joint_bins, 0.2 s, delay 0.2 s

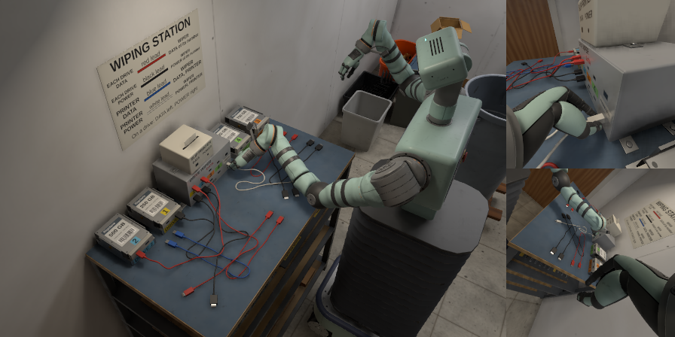R joints 33 52 15 117 134 -134 21, 418 -313 232, 16 -7 -98, 42 91 0, 8, tips 13 25 105, 13 54 105, 5 36 62. L joints 46 0 -12 69 -1 -111 163, 634 181 38, 66 0 -75, 8 -99 6, 3, tips 12 -29 104, 13 -51 106, 6 -37 53. Torso joints 289. Base. Camera -30 1049 1132, 38 -59 -71, -84 -54 0

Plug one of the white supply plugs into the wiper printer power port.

128 128 128 128 128 128 128 25 128 128 128 128 128 128 128 128 128 128 128 128 128 128 128 128 42 128 133 129 127 122 128 128 128 131 128 128 128 128
